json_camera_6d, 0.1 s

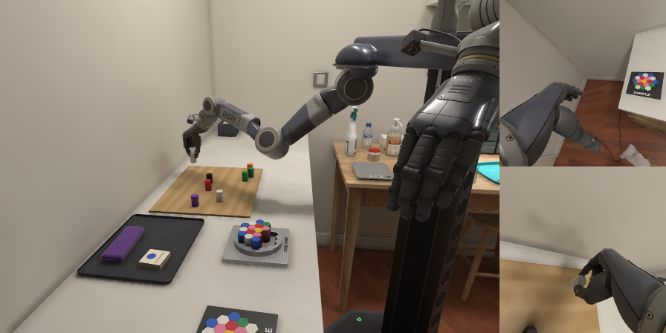R -233 -51 1363, 0 94 34, -83 -19 53, 9, tips 15 29 124, 16 61 126, 7 44 67, -10 40 59, -21 40 54. L 214 28 409, 1 94 34, 79 -22 58, 96, tips 15 12 123, 21 -106 124, 4 -106 125, -13 -107 122, -28 -104 102. Base. Camera 522, -1 -94 -34
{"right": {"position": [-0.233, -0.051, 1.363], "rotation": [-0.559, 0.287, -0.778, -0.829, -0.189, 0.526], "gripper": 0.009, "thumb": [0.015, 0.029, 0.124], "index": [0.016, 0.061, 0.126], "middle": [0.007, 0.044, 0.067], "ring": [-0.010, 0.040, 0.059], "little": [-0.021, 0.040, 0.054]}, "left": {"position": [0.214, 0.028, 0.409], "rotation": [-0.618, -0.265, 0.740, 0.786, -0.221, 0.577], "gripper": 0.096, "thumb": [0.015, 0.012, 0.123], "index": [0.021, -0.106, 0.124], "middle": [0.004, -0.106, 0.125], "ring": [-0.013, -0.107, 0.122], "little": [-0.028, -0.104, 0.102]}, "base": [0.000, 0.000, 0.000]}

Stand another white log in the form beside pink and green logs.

{"right": {"position": [-0.209, -0.045, 1.323], "rotation": [-0.431, 0.312, -0.847, -0.903, -0.143, 0.406], "gripper": 0.000, "thumb": [0.016, 0.040, 0.121], "index": [0.017, 0.050, 0.122], "middle": [0.007, 0.044, 0.065], "ring": [-0.010, 0.041, 0.057], "little": [-0.021, 0.041, 0.052]}, "left": {"position": [0.214, 0.028, 0.409], "rotation": [-0.618, -0.266, 0.740, 0.786, -0.220, 0.578], "gripper": 0.096, "thumb": [0.015, 0.012, 0.123], "index": [0.021, -0.106, 0.124], "middle": [0.004, -0.106, 0.125], "ring": [-0.013, -0.107, 0.122], "little": [-0.028, -0.104, 0.102]}, "base": [0.000, 0.000, 0.000]}
